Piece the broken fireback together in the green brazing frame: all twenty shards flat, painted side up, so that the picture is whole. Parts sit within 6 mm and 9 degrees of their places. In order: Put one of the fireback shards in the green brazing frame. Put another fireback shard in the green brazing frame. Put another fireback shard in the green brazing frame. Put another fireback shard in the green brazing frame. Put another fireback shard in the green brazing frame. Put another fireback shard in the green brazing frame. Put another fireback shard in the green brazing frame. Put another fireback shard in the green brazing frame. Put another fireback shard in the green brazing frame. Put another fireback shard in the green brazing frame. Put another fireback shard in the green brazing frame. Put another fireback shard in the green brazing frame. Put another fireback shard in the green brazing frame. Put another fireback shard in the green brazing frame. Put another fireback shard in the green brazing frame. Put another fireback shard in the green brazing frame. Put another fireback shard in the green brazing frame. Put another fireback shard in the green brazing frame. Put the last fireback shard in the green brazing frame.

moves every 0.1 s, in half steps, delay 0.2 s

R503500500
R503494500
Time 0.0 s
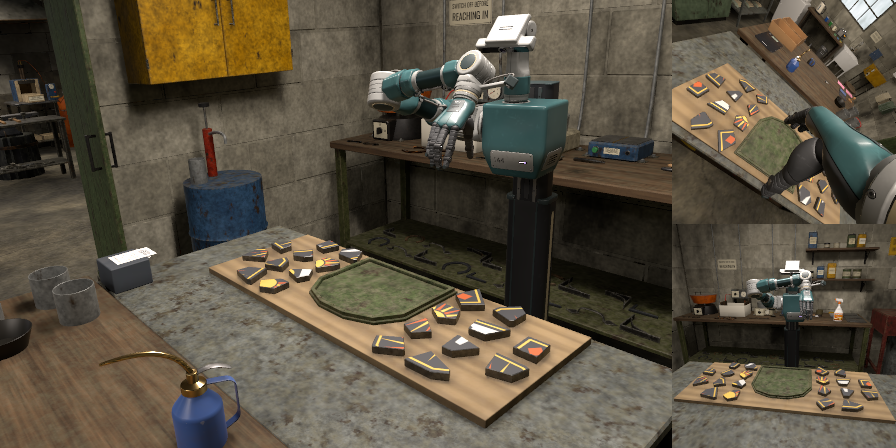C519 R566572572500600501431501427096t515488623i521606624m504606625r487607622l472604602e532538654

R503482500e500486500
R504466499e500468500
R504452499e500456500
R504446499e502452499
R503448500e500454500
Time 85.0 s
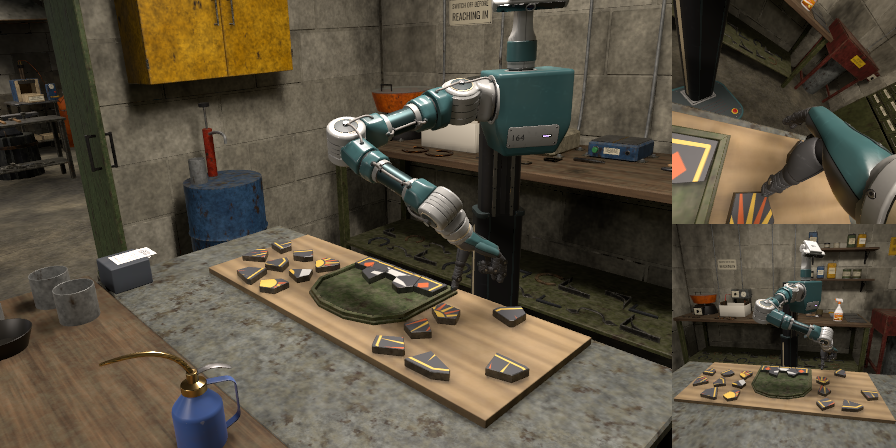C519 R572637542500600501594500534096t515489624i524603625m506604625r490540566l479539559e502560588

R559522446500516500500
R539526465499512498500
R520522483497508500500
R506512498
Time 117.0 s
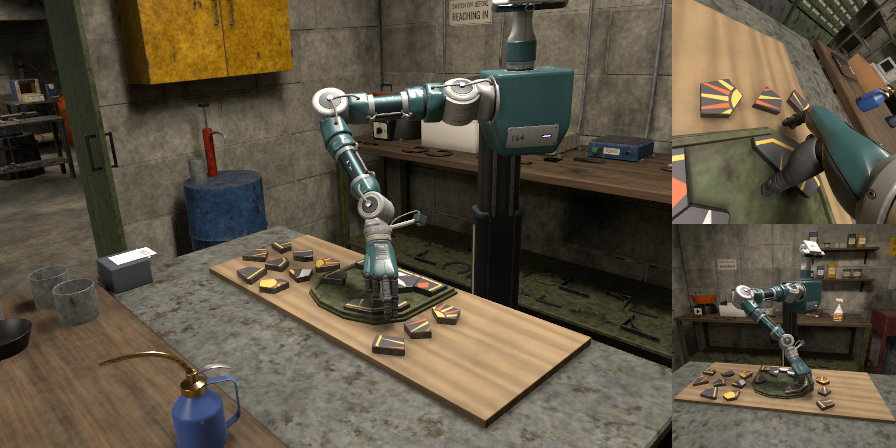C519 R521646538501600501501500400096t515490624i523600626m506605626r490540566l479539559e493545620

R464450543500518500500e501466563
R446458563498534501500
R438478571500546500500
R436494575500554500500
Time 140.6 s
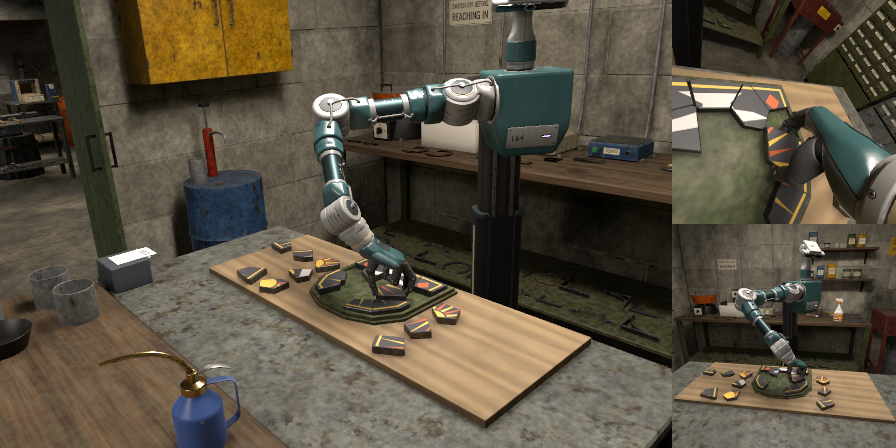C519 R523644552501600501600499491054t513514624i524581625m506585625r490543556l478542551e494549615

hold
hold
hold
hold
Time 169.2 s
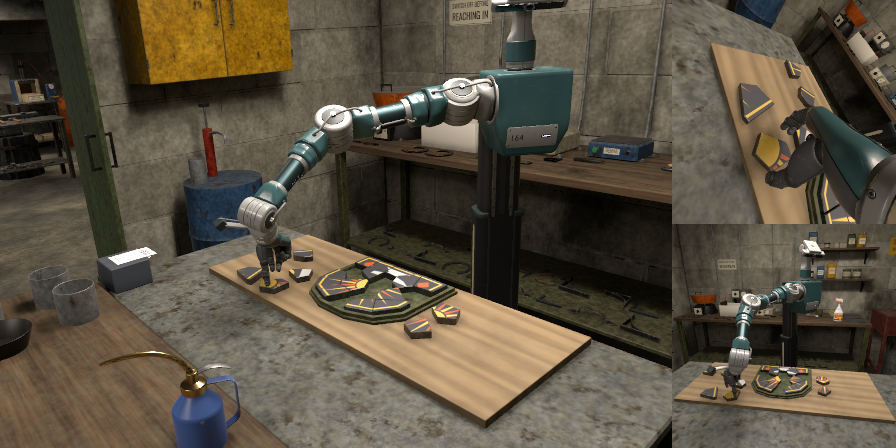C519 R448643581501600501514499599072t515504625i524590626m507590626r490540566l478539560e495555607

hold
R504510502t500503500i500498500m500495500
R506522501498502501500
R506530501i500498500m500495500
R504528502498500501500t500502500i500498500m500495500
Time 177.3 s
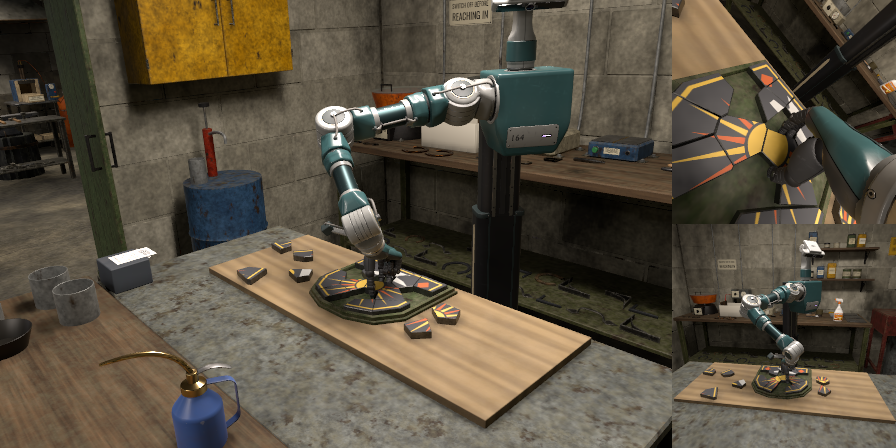C519 R517647565500600500551500586054t515511625i524578626m507582626r490543556l478542551e496556607

Rm500498500r500499503l501498506
Rt500502500r500501505
Rl500500503
Rt500501500l500500502
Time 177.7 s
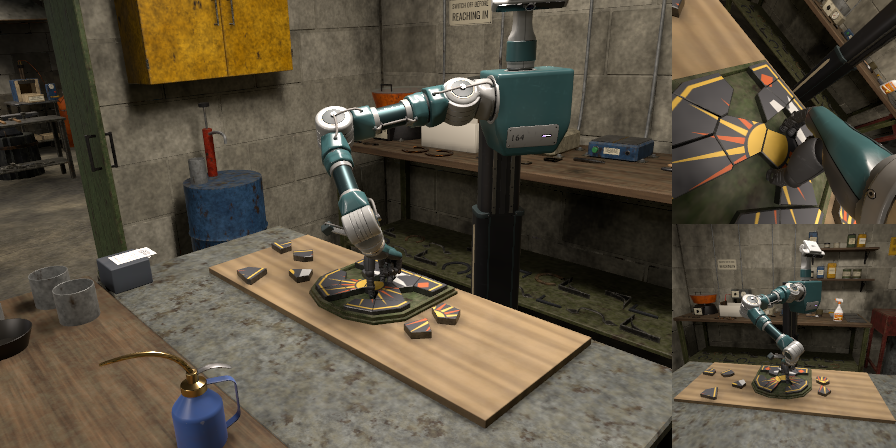C519 R517647565500600500551500586062t515508625i524584626m507586626r490541561l478540555e496556607

Rr500500502
R501496502
R501490502r500499501
R501480504r500499501l501500501
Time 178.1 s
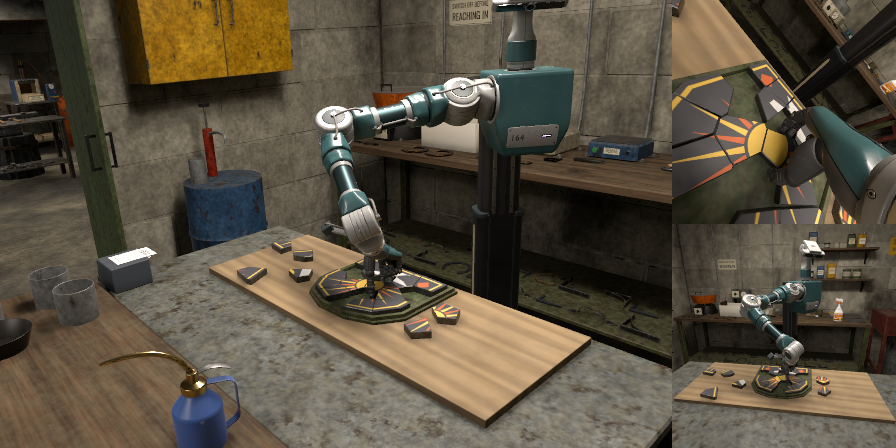C519 R517647565500600500551500586060t515509625i524584626m507585626r490541565l478539559e496556607

R495460511
R482448527
R462454557500496500500
R441472583500494500500
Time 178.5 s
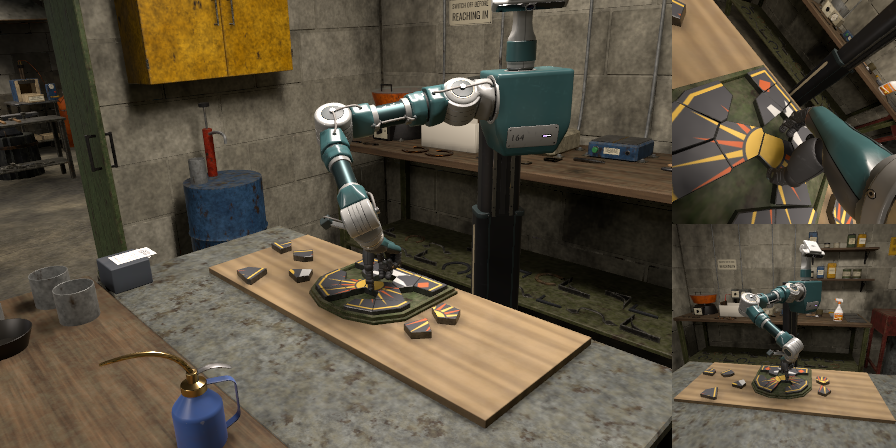C519 R516642566500600500551500586060t515509625i524584626m507585626r490540566l479539560e495554609

R431486596501492502500
R427494598503492500500
R429498597502492499500
R430500599500494500500
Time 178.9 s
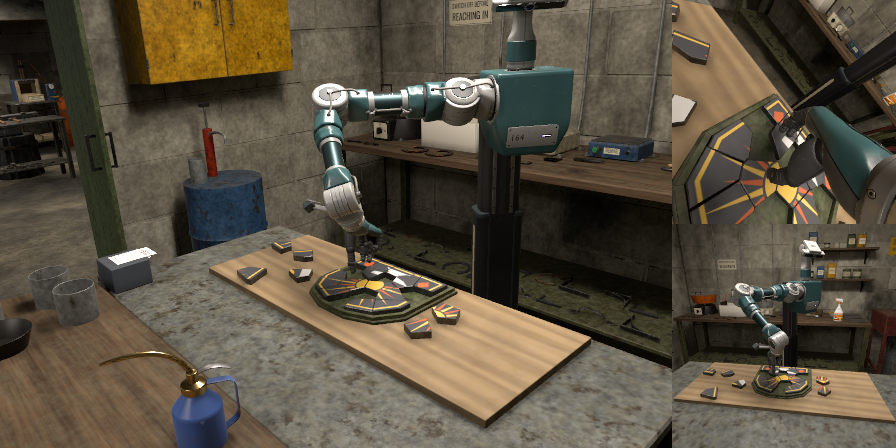C519 R505637582500600500547500588060t515509625i524584626m507585626r490540566l479539560e493543620

R430498599500492500500
R429498600501492502500e509462540
R427498598501492502500
R429500597501492502500
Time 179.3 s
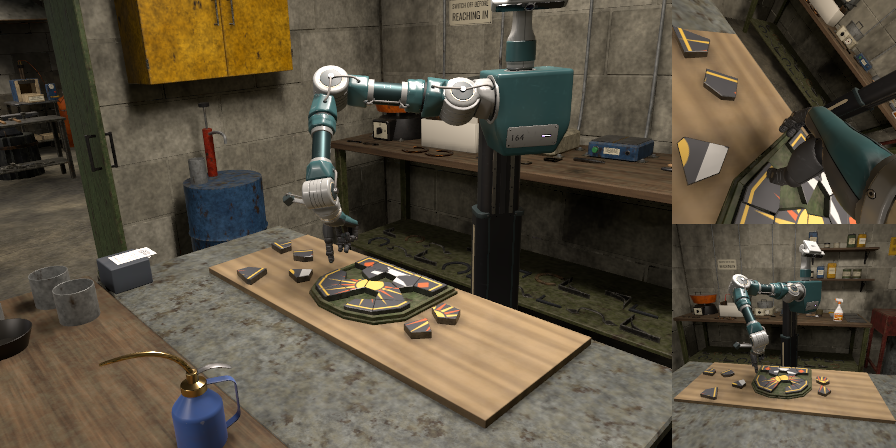C519 R492637599501600500544499590060t515509625i524584626m507585626r490540566l479539560e494532630

R429502597500492500500
R432506595500492500500
R439512583501494502500
R453518568501494502500
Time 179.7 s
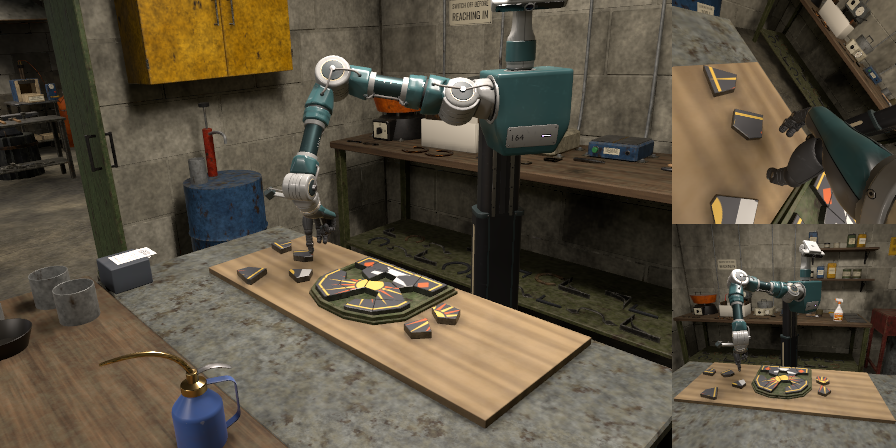C519 R478637618501600501539499592060t515509625i524584626m507585626r490540566l479539560e496526636

R470524541
R487522519
R498512504
hold
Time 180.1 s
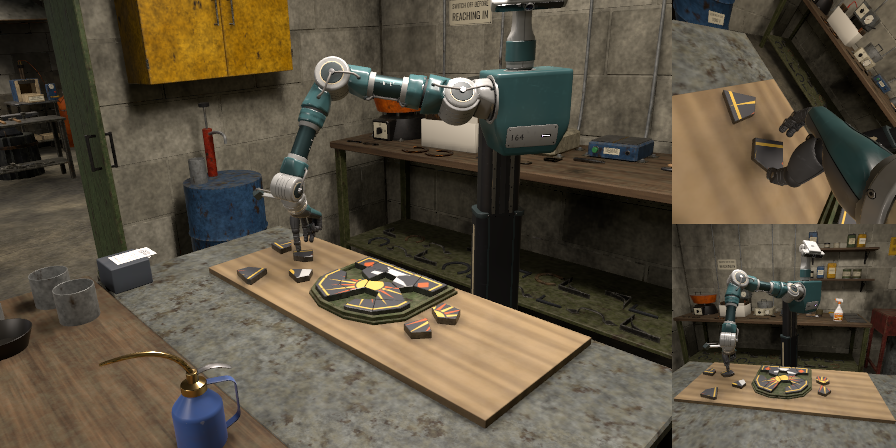C519 R467641633501600500535499594060t515509625i524584626m507585626r490540566l479539560e496526636

hold
hold
hold
R502500499
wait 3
Rt500496500i500504500m499504500
hold
hold
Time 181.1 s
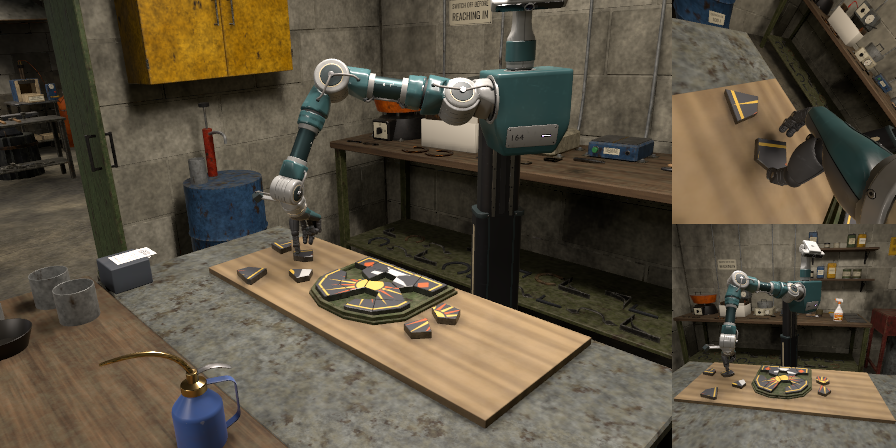C519 R467643633501600501535499594060t515509625i524584626m507585626r490540566l479539560e496527635

hold
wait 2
R503508498
R505516497500498500500
R507524495
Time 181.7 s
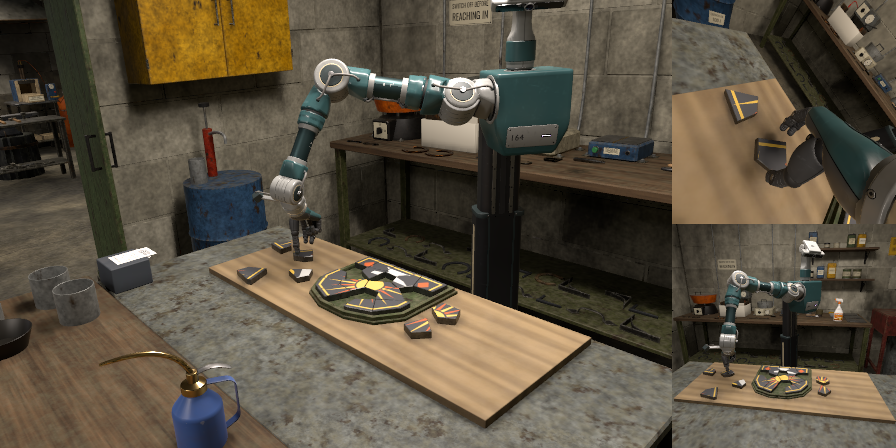C519 R467643633501600501535499594068t515505625i524588626m506588626r490540566l479539560e496527635

R506524498
R504522499
R503516500
hold
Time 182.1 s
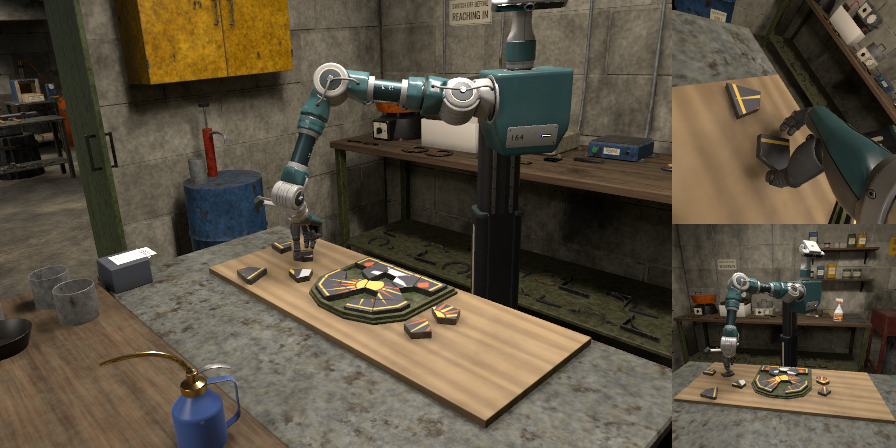C519 R467646632501600501534499594068t515505625i524588626m506588626r490540566l479539560e495530632

hold
hold
Rt500501500i499499500m500497500
Rt500507500i499493500m500492500
Rt500510500i500490500m500488500
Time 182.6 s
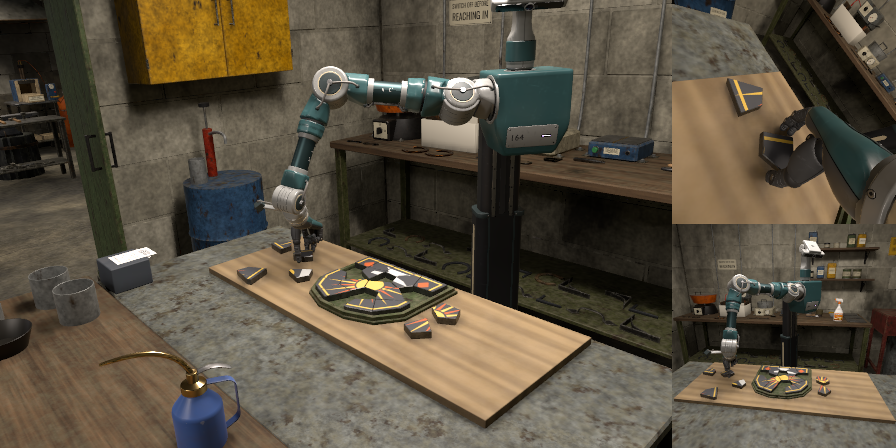C519 R467649632501600501534499594068t515505625i524588626m506588626r490540566l479539560e495531631

Rt500510500i500490500m500488500
Rt500510500i500489500m500500499
Rt500497500i500487500
Ri500487499
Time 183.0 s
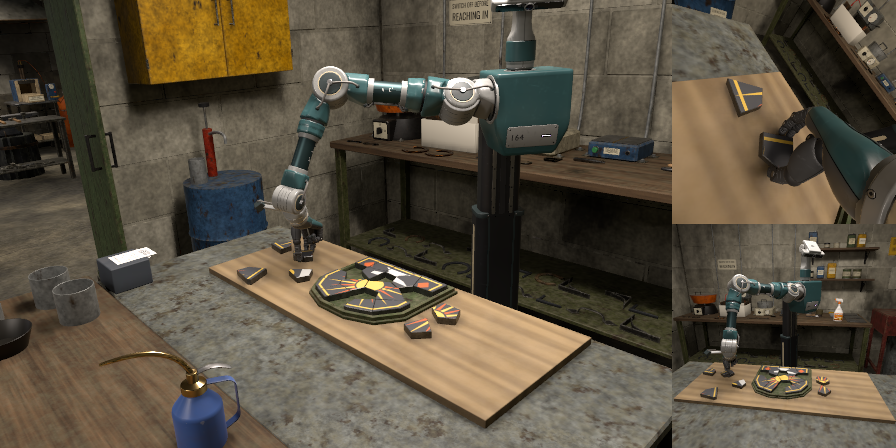C519 R467649632501600501534499594054t515511625i524580626m506581626r490540566l479539560e495531631

Rt500506499i500497499m500493499l500500499
Rt502526496i499494498m500487498r500500497l500500498
Rt503540491i498489496m500482496l500500497
Rt503540490i498485496m500483496r500500497
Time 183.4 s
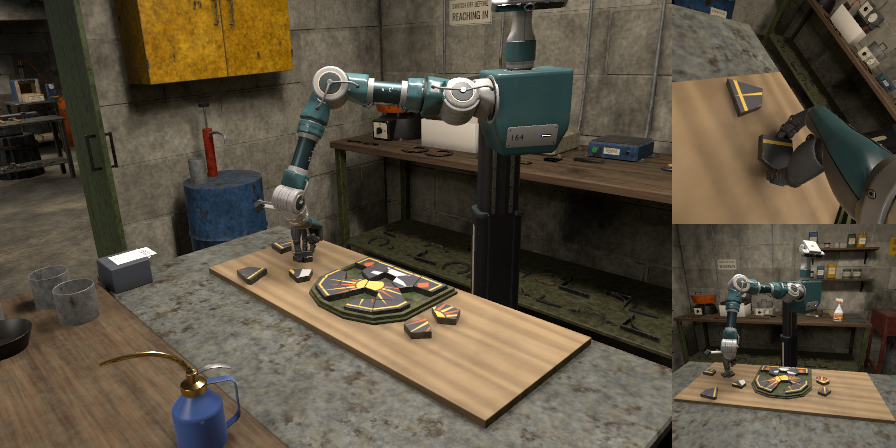C519 R467649632501600501534499594053t515508625i524570626m506582625r490540566l479539560e495531631

Rt503539489i498481495m499480495r500500497l501500498
Rr500500497l501501498
Rr500500497l501501498
Rm500480494r500500497l500500498
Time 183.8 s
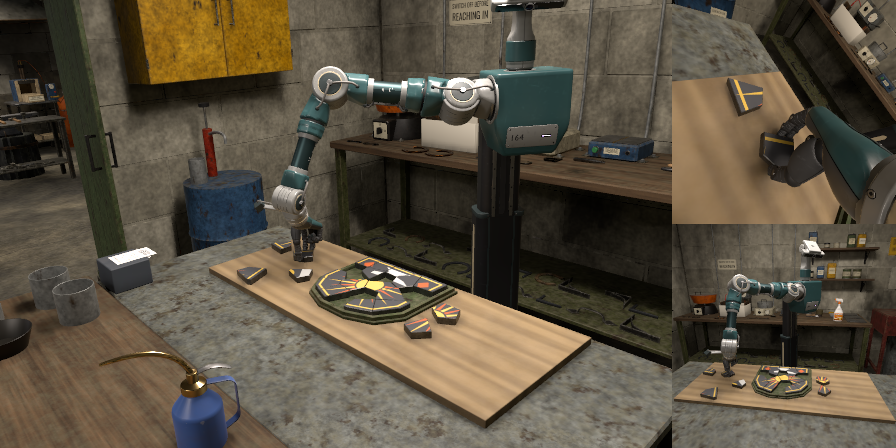C519 R467649632501600501534499594047t516514624i524572626m507579625r490540563l479539557e495531631

Rl500500498
R503496500r500501497l500500498
R503490500e500502507
R503472498i497481494l500501498e503490515
R508450494500496500500e509472526
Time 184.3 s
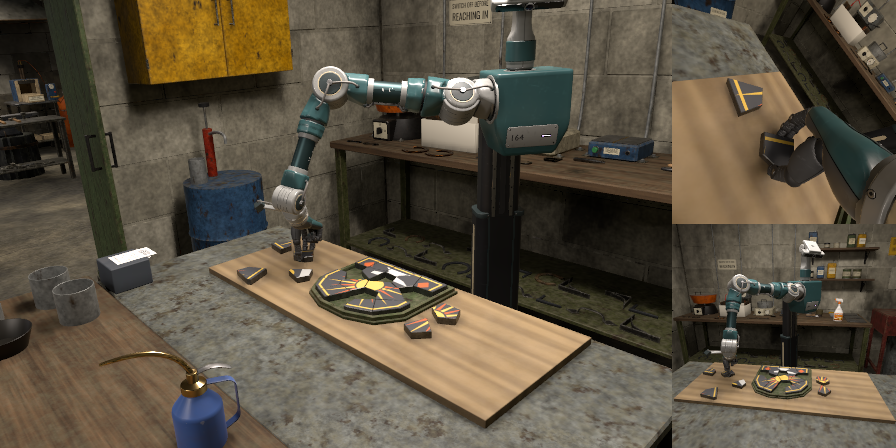C519 R467649632501600501534499594046t516514625i525572626m507578625r490540558l479540553e495531631

R524440478500488500500r499501499
R546444458500474500500
R564462438500464500500
R569480429501460502500r500502499
